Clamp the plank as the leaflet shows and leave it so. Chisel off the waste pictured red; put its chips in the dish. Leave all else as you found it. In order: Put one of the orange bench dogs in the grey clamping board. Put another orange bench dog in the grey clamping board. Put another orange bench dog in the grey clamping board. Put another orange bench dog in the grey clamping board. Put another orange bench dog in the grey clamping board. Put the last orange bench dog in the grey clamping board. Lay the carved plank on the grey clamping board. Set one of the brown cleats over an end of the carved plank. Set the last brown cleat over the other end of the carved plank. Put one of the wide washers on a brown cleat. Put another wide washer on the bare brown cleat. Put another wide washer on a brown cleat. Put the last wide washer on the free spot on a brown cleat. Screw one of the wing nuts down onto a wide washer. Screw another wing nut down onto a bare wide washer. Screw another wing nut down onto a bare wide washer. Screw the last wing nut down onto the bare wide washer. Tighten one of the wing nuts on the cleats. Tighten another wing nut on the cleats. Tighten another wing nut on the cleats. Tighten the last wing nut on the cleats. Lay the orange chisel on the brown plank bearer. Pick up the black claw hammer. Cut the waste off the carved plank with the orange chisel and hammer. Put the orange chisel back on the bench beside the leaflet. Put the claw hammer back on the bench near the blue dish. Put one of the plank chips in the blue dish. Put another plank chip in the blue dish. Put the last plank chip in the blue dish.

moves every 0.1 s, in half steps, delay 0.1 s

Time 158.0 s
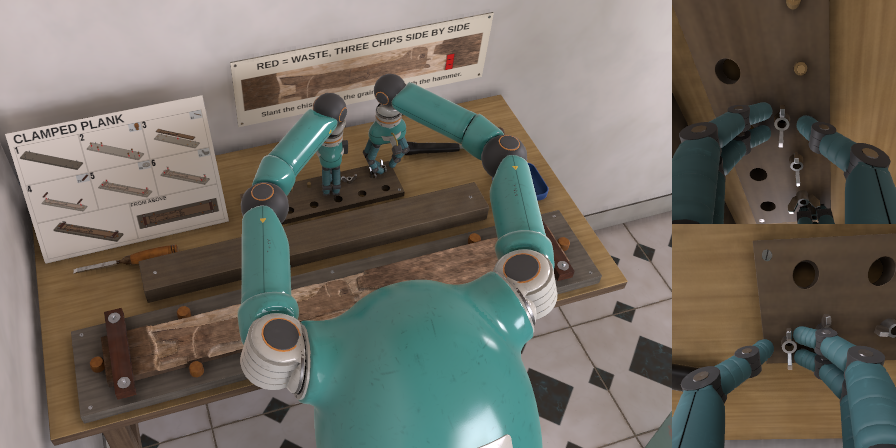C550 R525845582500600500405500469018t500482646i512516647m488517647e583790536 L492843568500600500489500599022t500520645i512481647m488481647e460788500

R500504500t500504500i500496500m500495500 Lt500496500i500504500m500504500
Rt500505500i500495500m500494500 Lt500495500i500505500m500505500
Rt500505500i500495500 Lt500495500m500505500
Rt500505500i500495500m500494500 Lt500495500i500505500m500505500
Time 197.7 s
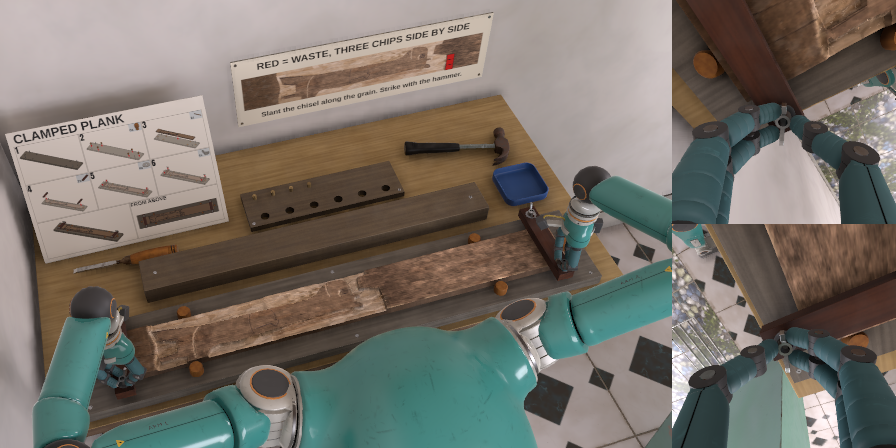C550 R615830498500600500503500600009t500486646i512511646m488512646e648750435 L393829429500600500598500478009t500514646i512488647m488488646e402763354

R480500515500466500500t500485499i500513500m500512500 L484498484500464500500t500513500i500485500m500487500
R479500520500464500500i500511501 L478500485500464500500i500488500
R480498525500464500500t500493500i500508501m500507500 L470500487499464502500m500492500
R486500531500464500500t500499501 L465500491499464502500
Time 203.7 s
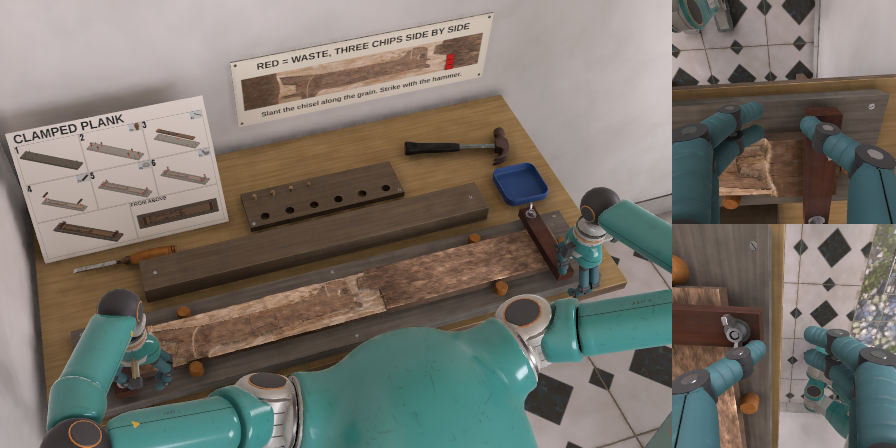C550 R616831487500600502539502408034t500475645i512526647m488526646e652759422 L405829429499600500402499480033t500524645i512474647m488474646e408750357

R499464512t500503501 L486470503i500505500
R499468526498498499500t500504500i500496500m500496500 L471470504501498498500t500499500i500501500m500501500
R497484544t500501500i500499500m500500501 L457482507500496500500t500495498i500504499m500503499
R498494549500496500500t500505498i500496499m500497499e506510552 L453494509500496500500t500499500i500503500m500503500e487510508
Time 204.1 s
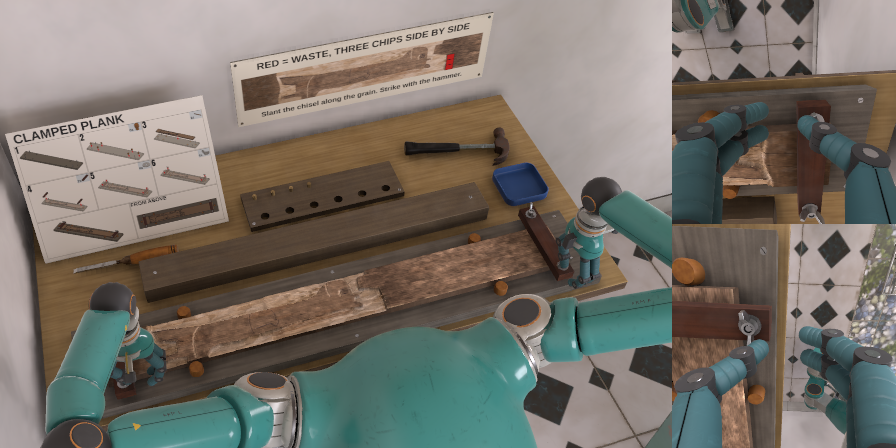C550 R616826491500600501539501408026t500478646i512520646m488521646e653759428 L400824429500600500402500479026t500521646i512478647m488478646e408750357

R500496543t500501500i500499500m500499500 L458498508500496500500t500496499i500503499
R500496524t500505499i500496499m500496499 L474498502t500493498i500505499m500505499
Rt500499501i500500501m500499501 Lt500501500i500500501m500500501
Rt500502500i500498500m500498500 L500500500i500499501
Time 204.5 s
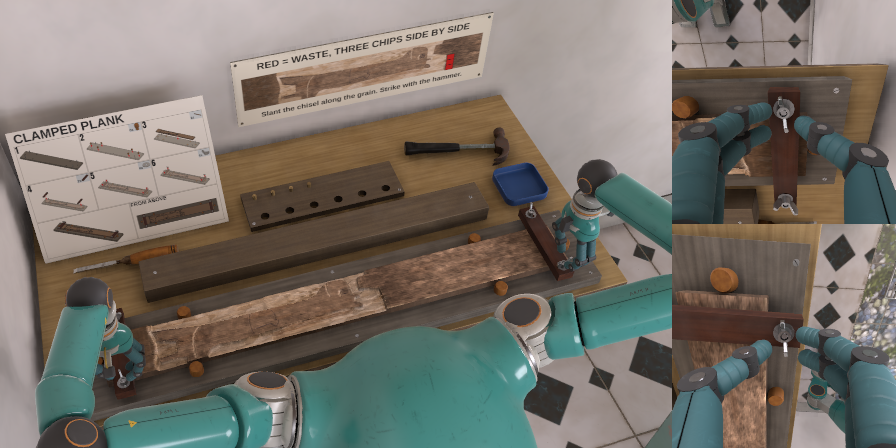C550 R616825499500600501541501409020t500482645i512518646m488519646e653760433 L393824430500600500403500477016t500515644i512483646m488483646e406751358

R500502500t500498501i500501501m500500501 Lm500498501
Ri500501500
hold
R500500500500508500500
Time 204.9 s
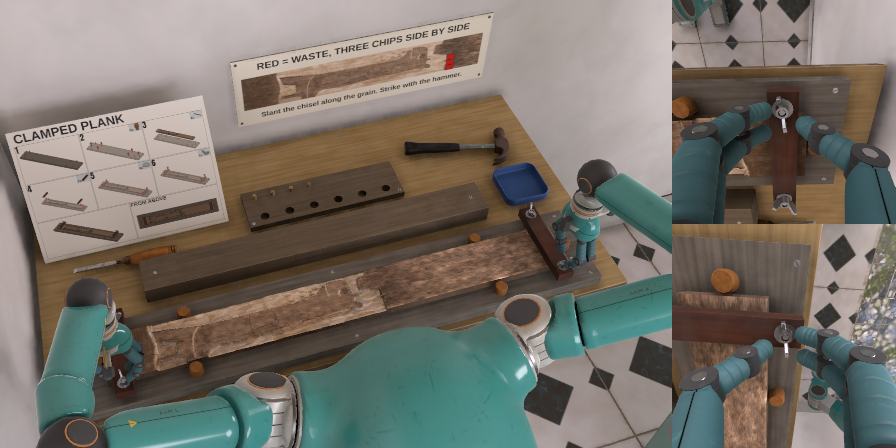C550 R616825499500600501541501409021t500480646i512518647m488519647e653760433 L393824430500600500403500477021t500520645i512481647m488481647e406751358

R500500500500526500500 L500500500500496500500
R500500500500546500500 L500502500500494500500
R500500500500562500500 L500502500500492500500
R500500500500572500500 L500502500500490500500
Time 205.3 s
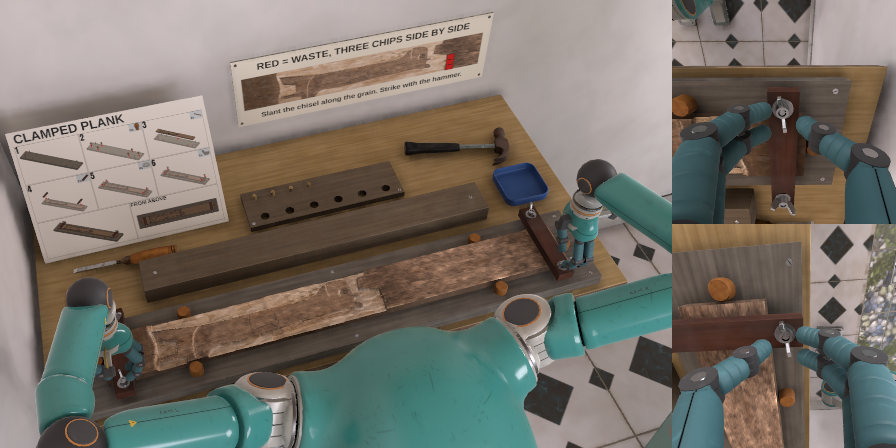C550 R616825499500600501517501402022t500480646i512519647m488519647e653759433 L393824430500600500403500474022t500520645i512481647m488481647e407751358

R500500500502576501500e497496501 L500500500500490500500
R500500500502578501500 L500502500500488500500
R500500500500578500500 L500502500500488500500
R501502498500578500500 L500502500500488500500
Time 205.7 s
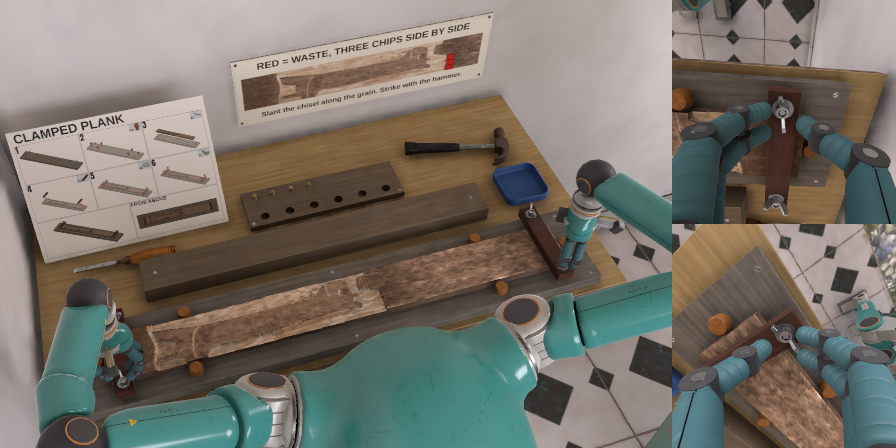C550 R616825499501600502461502408022t500480646i512519647m488519647e652757433 L393824430500600500406500466022t500520645i512481647m488481647e407750359

R500502500500578500500 L500502500500488500500
R500500500501576503500 L500502500500488500500
R500500500502576501500 L500502500500488500500
R501500498500578500500e497494501 L500502500500490500500
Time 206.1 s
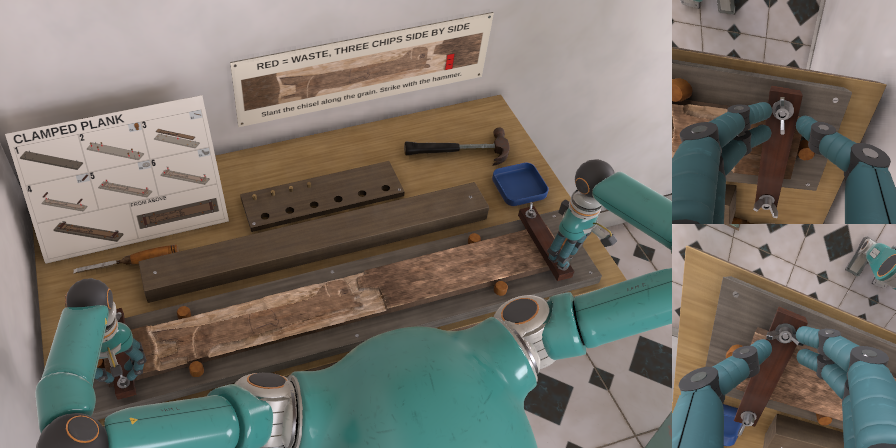C550 R616825499501600501417501444022t500480646i512519647m488519647e650754433 L394825430500600500409500458022t500520645i512481647m488481647e407749359

R500500500500578500500 L500502500500494500500
R499500502502578501500 L500504500500496500500
R500500500502578501500 L500506500
R501500498499578502500 L500508500
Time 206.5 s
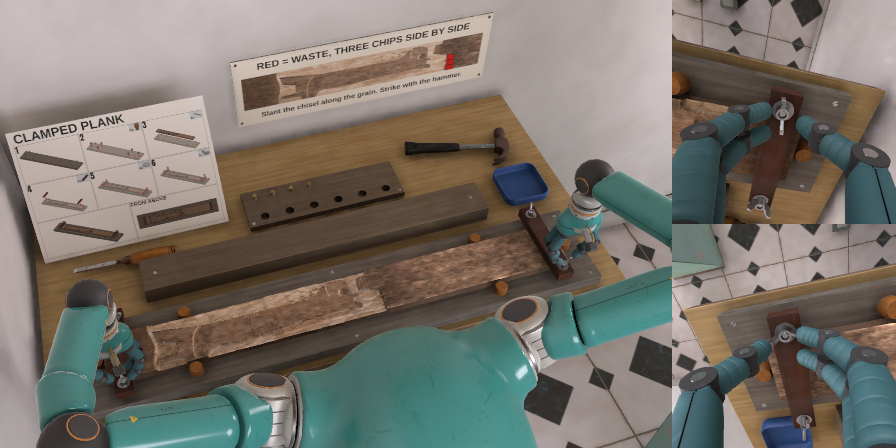C550 R616825499501600501400501499022t500480646i512519647m488519647e649752433 L393825430500600500412500453022t500520645i512481647m488481647e407749359

R500500500499576502500 L500508500
R502502501500578500500 L500508500
R500502500502578501500e494492498 L500508500
R500500500502574501500 L500508500
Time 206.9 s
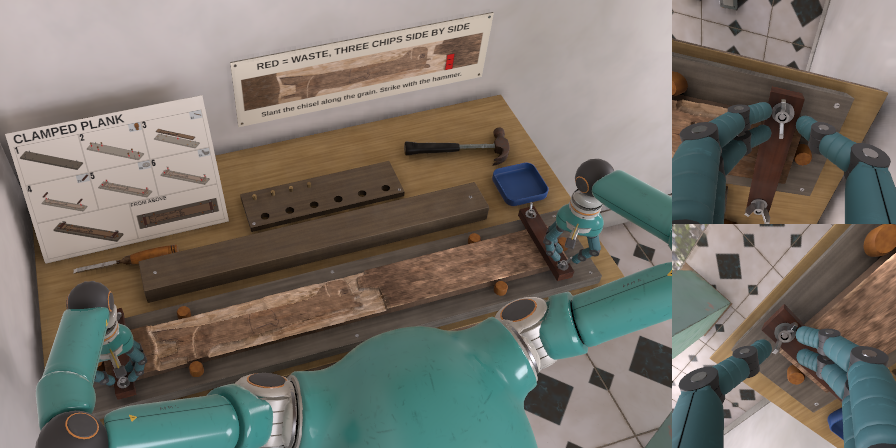C550 R616826499501600500416501554022t500480646i512519647m488519647e648750433 L393827430500600500412500453022t500520645i512481647m488481647e407749360

R500500500500572500500 L500506500
R500504500500558500500 L500506500
R500510500500538500500 L500508500
R501518498500518500500 L501508498
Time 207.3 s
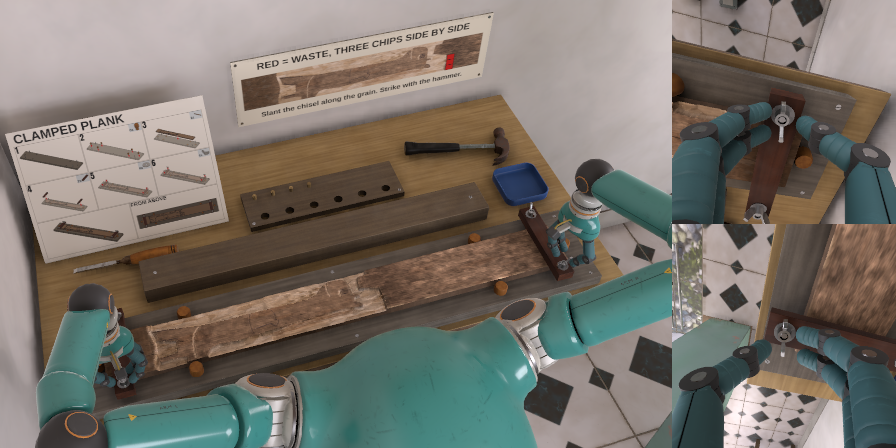C550 R616826499501600499449501586022t500480646i512519647m488519647e646748434 L393829430500600500412500453022t500520645i512481647m488481647e406750360

R500526500500506500500 L501506498
R500522500t500505500i500495500m500494500 L500504500t500496501i500505500m500506500
hold
Rt500506500i500495500m500494500 Lt500495500i500506500m500506500
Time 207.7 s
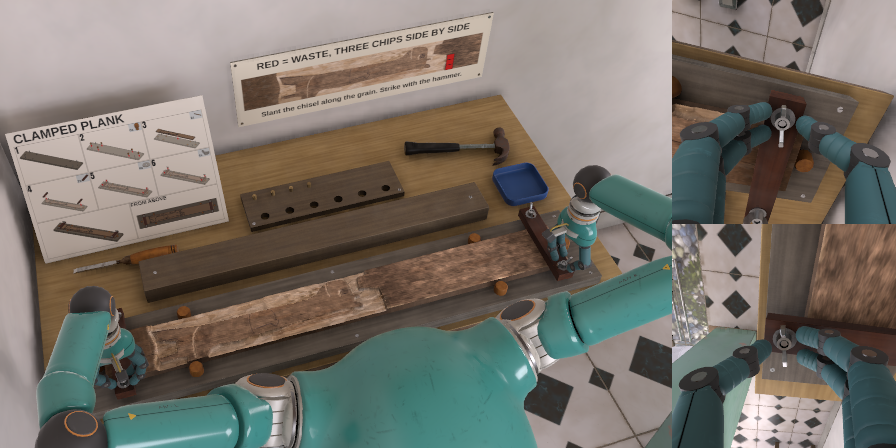C550 R616831499501600499454501589018t500482646i512517647m488517647e646748435 L394830430500600500412500453018t500518646i512483647m488483647e406750360

R500500500t500506500i500495500m500494500 Lt500494500i500506500m500506500
Rt500505500i500495500m500494500 Lt500494500i500506500m500506500
Rt500501500i500495500m500494500 Lt500495500i500506500m500506500
Ri500495500m500494499 Lt500500499i500506499m500502499
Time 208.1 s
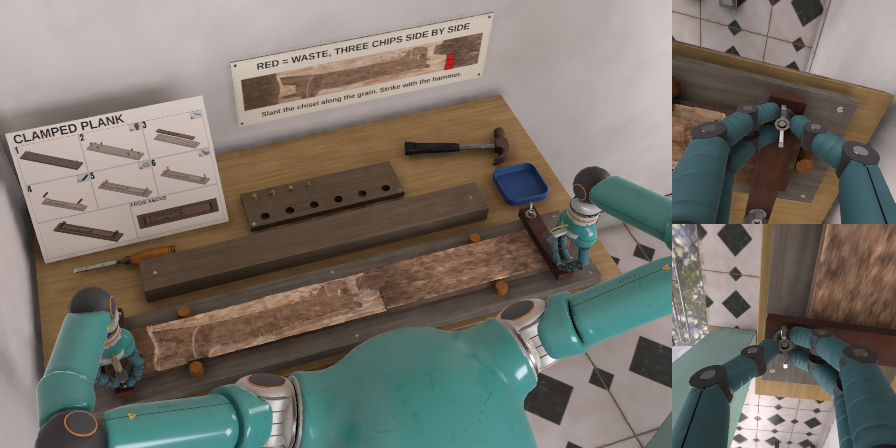C550 R616831498501600499454501589007t500487646i512511647m488510647e646748435 L393830430500600500412500453007t500513646i512489647m488489648e406750360

Rt500502499i500499500m500498499 Lt500493497i500505498m500507497
Rt500514494i500492496m500491495 Lt500481491i500513494m500515493
Rt500525487i500485492m500483491 Lt500471484i500520489m500522489
Rt500531481i500478488m500477487 Lt500470482i500522488m500525487
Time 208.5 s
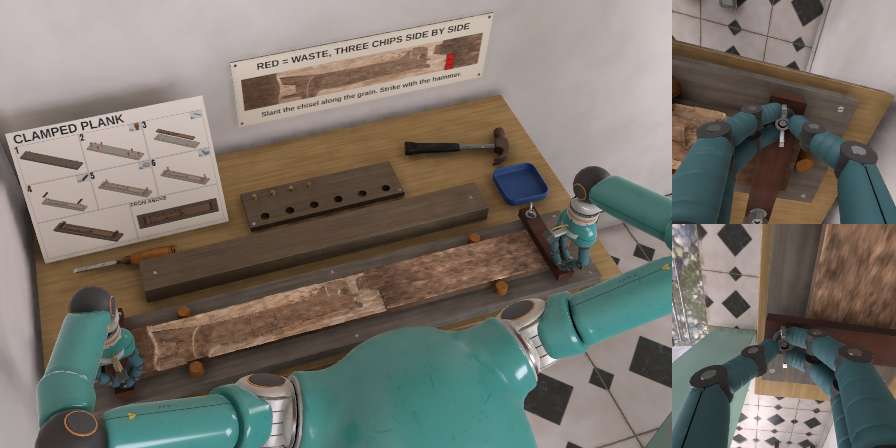C550 R616831498501600499454501589003t500489645i512509646m488508647e646748435 L393830430500600500412500453003t500511645i512491647m488491647e406750360

Rt500529482 Lt500473484i500521489m500522489
Rt500523486 Lt500473484i500522488m500523488
Rm500477487 Lt500472483i500523487m500524487
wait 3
R500504500502526501500 L500502500500524500500
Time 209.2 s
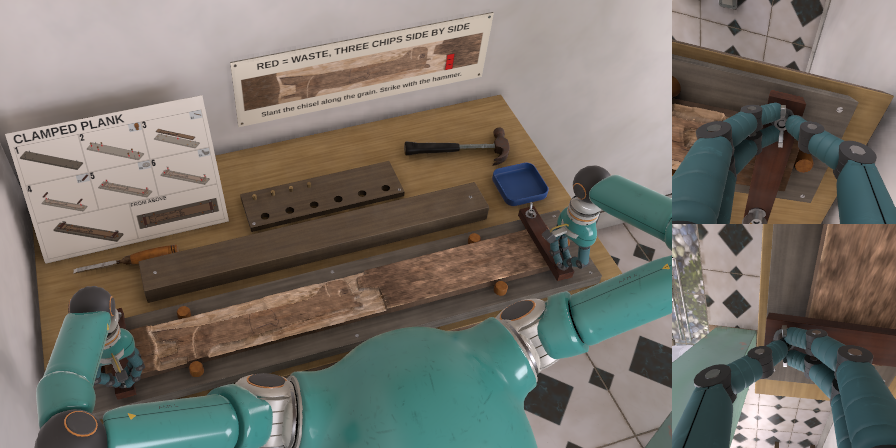C550 R616830498501600499454501589000t500494642i512508646m488508646e646748435 L393830430500600500412500453002t500510645i512491647m488491647e406750360

R500502500502550501500 L500502500500550500500e493512496
R499502502502558501500 L502500501498558499500
R499502502502560501500 L502500501498560499500i500526486m500523488
R497502501502560501500 L500502500501560498500
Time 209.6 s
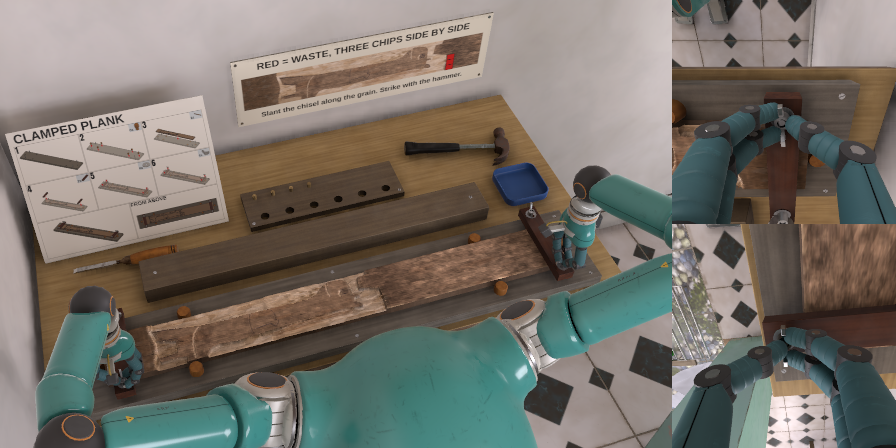C550 R616830498501600499485501599000t500494643i512508646m488508646e645745435 L393830431500600499401500485002t500510645i512489647m488493646e405752360

R497504501502560501500 L501502498501560498500t500474484i500528484m500519489
R499502502503562499500e497496498 L499506497498560499500i500527486m500519489e495512497
R499502502503562499500e507510497 L499506497498560499500
R498504503503562499500 L499504497498560499500
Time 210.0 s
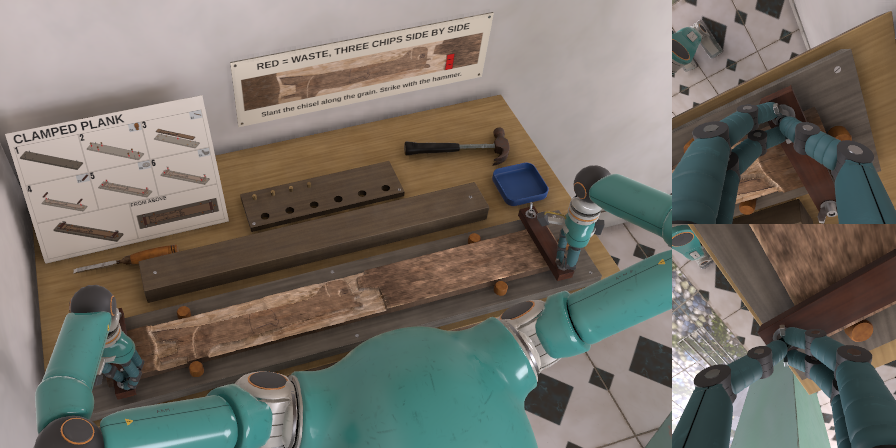C550 R616830498501600499529501596000t500494643i512507646m488508647e644745435 L394829431499600500404499529000t500505642i512487648m488496645e404753359

R498504503503562499500 L499506497498560499500
R498504503503562499500e494494501 L498506499497560498500t500478487i500529485m500517490
R498504503502560501500e506508499 L498506499498558496500
R498504503502546501500 L498506499499544497500
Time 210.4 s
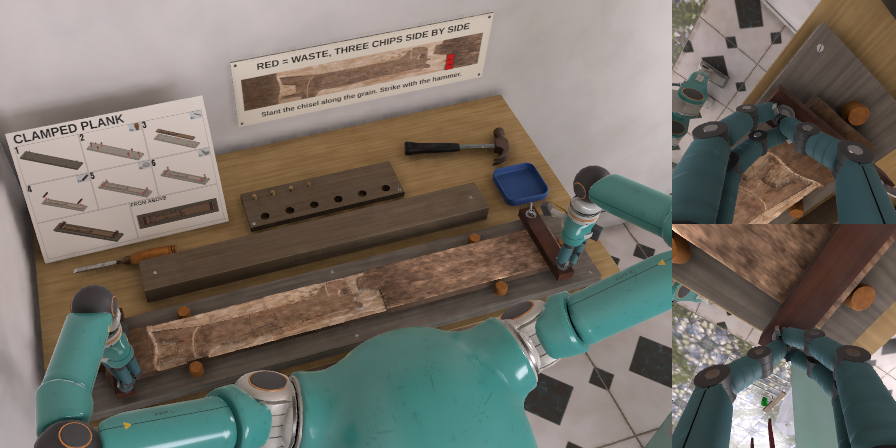C550 R616830498500600499566501575000t500494643i512506646m488511647e644745435 L394829431499600500425500566000t500505642i512486648m488496645e404755359

R499504502503532499500 L499506497498530499500
R499504502501524498500 L498506499498524499500
R499504502501522498500 L498506499498524499500i500530484m500514492
R499504502501524498500e502502501 L498506499498522499500
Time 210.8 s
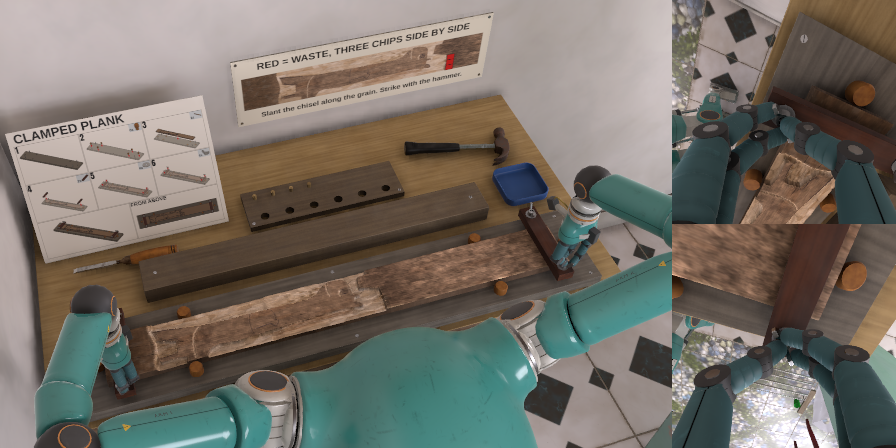C550 R616830498500600499581501559000t500494643i512505645m488512648e644744435 L394829431500600500441500581000t500505642i512486648m488498644e404755358

R499504502503524499500 L498506499498522499500
R499506502502522501500 L497506498498522499500
R499506502500524500500 L497506498498522499500
R499504502501524498500 L497506498497522498500
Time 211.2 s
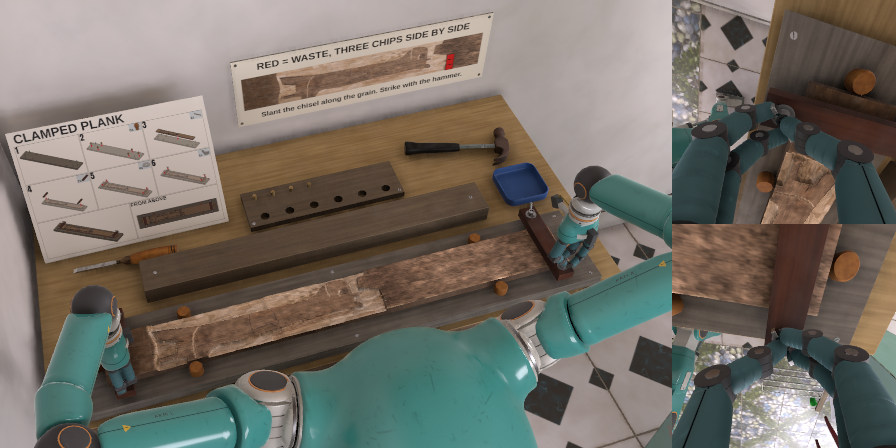C550 R616830498500600499588501547000t500494643i512505645m488513648e644744435 L394829431500600501453499588000t500505642i512485649m488498644e404755358

R499506502501524498500 L497506498497524498500t500477486i500532483m500513493e493510503
R499506502501524498500e506508502 L497506498498524499500
R499506502500524500500 L498506499497522501500
R499506502500524500500e506506502 L498506499497522501500
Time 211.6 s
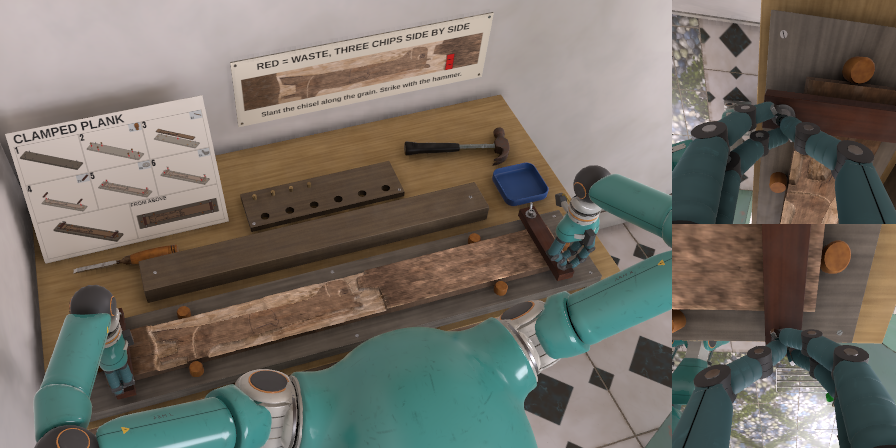C550 R616830498500600499594500534000t500494643i512502643m488514648e644745435 L394829431500600501466499594000t500506643i512485649m488498644e403756358

R499506502501524498500i500488493m500470485 L496506499498524499500i500531484m500511494
R499506502501524498500 L496506499498524499500
R500506500501524498500i500490494m500469484 L496506499498524499500i500532483
R500506500501524498500 L496506499497524501500
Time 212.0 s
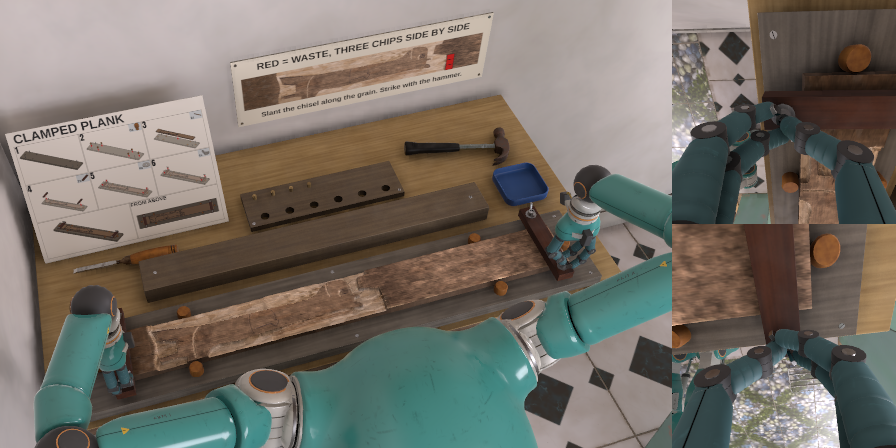C550 R616830499500600499598500520000t500494643i512501643m488515648e644745435 L394829431500600501480499598000t500506643i512485649m488499644e403757358

R500506500501524498500 L496506499497522501500
R499506502501524498500 L496506499498522499500
R500506500498524499500 L496506499498524499500m500510495
R499506502498524499500t500524485i500491495 L497506501497524501500
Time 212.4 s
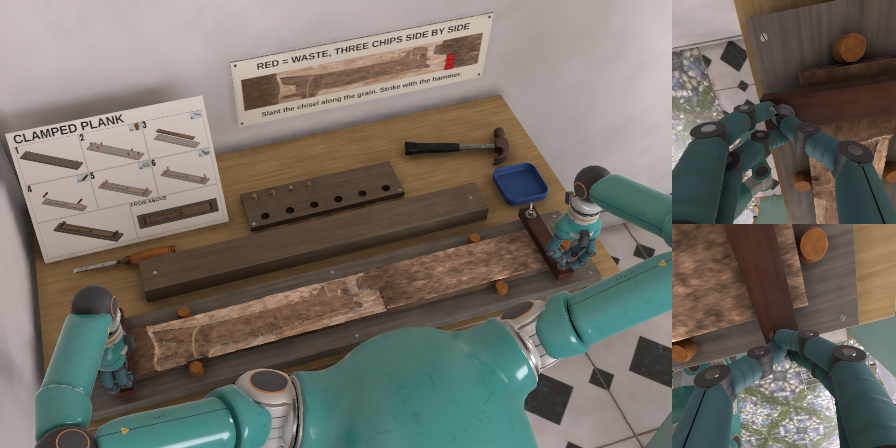C550 R616830499500600500600500505000t500494643i512501643m488515648e643744435 L394829431500600501494499600000t500506643i512484649m488499644e403757357

R499506502501524498500e503504502 L497506501497524501500
R500506500501526498500e507510500 L496506499498524499500
R499506502500526500500 L497506501498526499500
R499506502498524499500e504506505 L497506501497526501500
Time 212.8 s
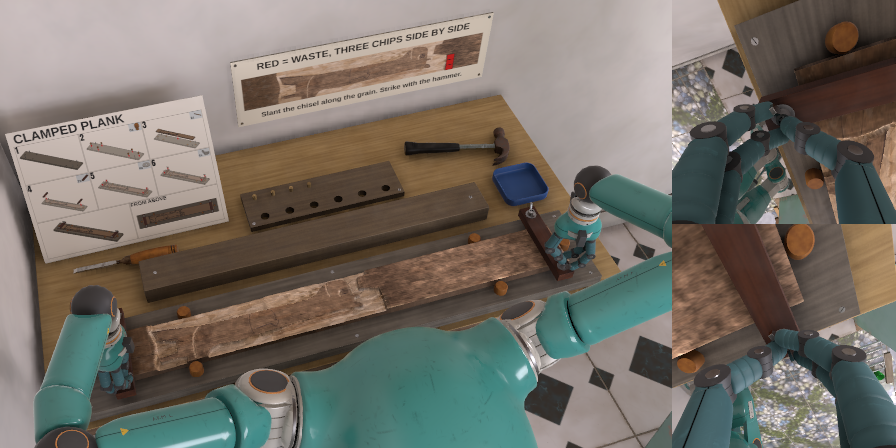C550 R616830499500600500600500490000t500494643i512500642m488515648e644745435 L394829431500600501509499600000t500506643i512484649m488499644e403757357

R499506502499524497500i500492496 L497506501497524501500m500509495
R499506502501526498500 L497506501497524501500i500534481
R501506503500526500500 L497506501498524499500t500476485i500533483m500508496e493510503
R499500502500498500500 L499500502500498500500i500534481
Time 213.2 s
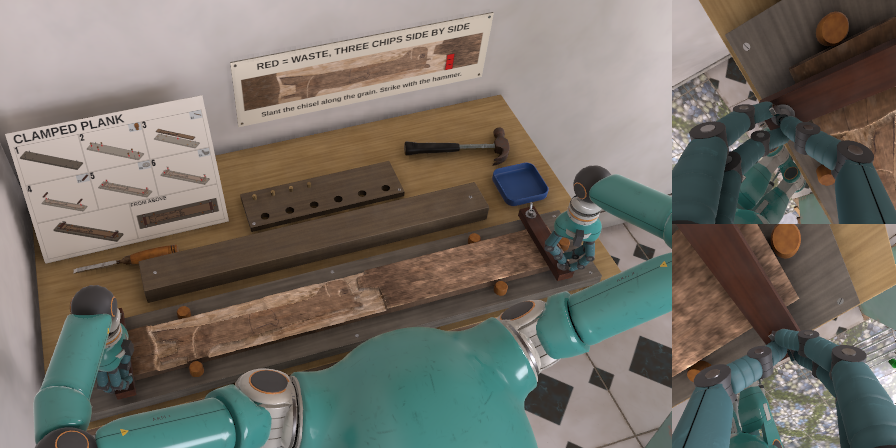C550 R616830498500600500597500476000t500494643i512500643m488516648e644745435 L394829431500600500523500597000t500506643i512484649m488499644e403758357

Li500533483
Ri500492496m500467483 Li500534481
hold
hold
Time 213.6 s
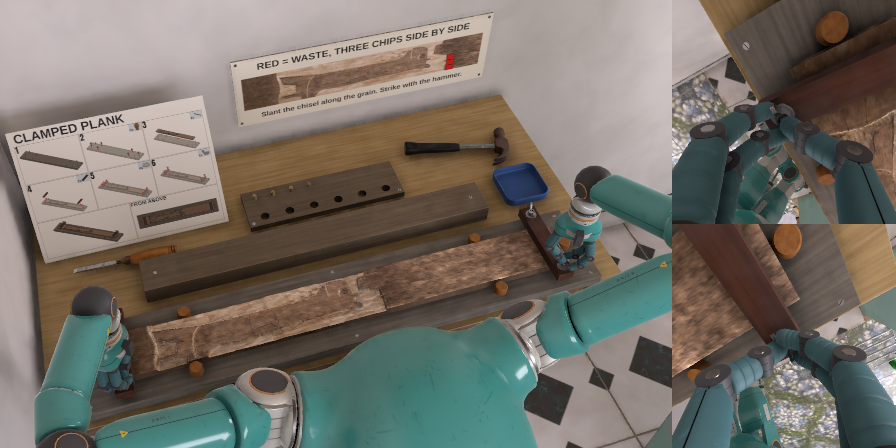C550 R615830499500600500598500481000t500494643i512501643m488515648e644745435 L394829431500600501519499598000t500505643i512485648m488498645e403758357

R500500500498482499500 L499500502500482500500
R500500500498464499500 L497500501500460500500
R498500499498456499500 L497500501497452501500
R498500499498458499500t500519489i500493497m500477489 L497500501499456502500t500482490i500524488m500508496
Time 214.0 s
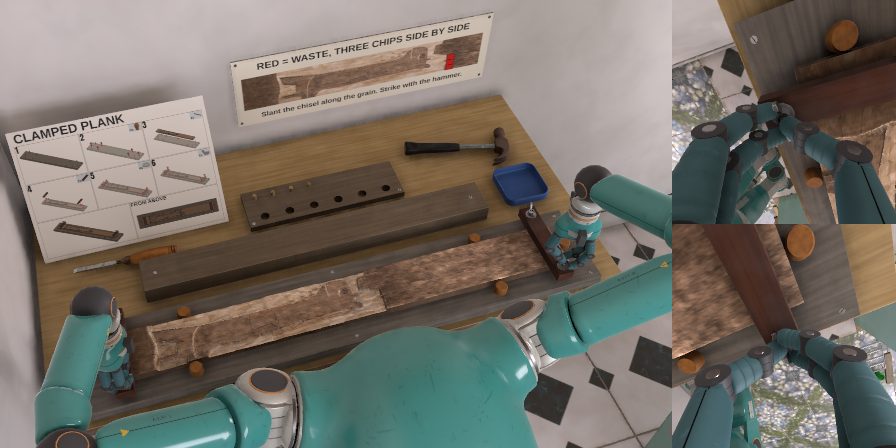C550 R616830499499600500600501503000t500494643i512503644m488511647e645746435 L394829431500600501496499600000t500505643i512488647m488496645e403757357

R499500497498474499500t500507497i500497499m500494498 L496502499499470502500t500494497i500507498m500504499
Rt500499500i500499499m500504501 Lt500501500i500496501m500501499
R499502497499498497500t500498500i500500499m500505501 Lt500502500i500494501m500500499
Rt500496500i500501499m500506500 L496502499t500503500i500494501m500499499
